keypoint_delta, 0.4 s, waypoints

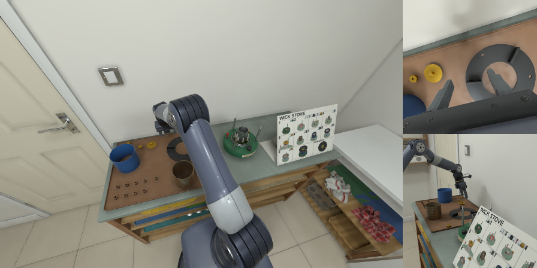R -203 628 626, -6 96 26, 96 -1 26, 70. Base. Head -16 45. Camera 747, 0 71 70, 100 0 0

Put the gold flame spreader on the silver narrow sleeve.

R372560490494494515494494516 B500500500
